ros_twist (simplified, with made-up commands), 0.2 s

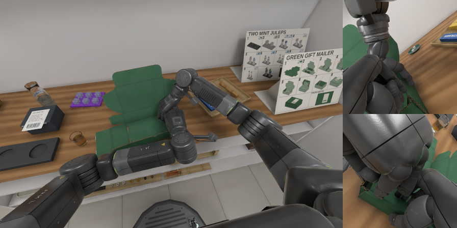R 496 -102 849, 4 -15 -99, -16 97 -16, 30, tips 14 24 125, 21 68 125, 4 70 125, -12 66 122, -28 63 109. L 443 -120 885, 48 -3 -88, -88 5 -48, 0, tips 21 -44 80, 17 -50 125, 6 -44 75, -10 -40 66, -22 -39 60. Base. Head -12 48. Camera 83 -15 1384, 63 -14 -77, -21 -98 1

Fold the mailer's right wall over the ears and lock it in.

right_twist: {linear: {x: 0.000, y: 0.000, z: 0.000}, angular: {x: 0.00, y: 0.00, z: 0.00}}
right_gripper: {position: 0.015}
right_thumb: {thumb_x: 0.000, thumb_y: 0.000, thumb_z: 0.000}
right_index: {index_x: 0.000, index_y: 0.000, index_z: 0.000}
right_middle: {middle_x: 0.000, middle_y: 0.000, middle_z: 0.000}
right_ring: {ring_x: 0.000, ring_y: 0.000, ring_z: 0.000}
right_little: {little_x: 0.000, little_y: 0.000, little_z: 0.000}
left_twist: {linear: {x: 0.003, y: 0.000, z: -0.004}, angular: {x: -0.03, y: -0.02, z: 0.00}}
left_gripper: {position: 0.000}
left_thumb: {thumb_x: 0.000, thumb_y: 0.000, thumb_z: 0.000}
left_index: {index_x: 0.000, index_y: 0.000, index_z: 0.000}
left_middle: {middle_x: 0.000, middle_y: 0.000, middle_z: 0.000}
left_ring: {ring_x: 0.000, ring_y: 0.000, ring_z: 0.000}
left_little: {little_x: 0.000, little_y: 0.000, little_z: 0.000}
cmd_vel: {linear: {x: 0.000, y: 0.000}, angular: {z: 0.00}}
head: {pan: 0.00, tilt: 0.00}
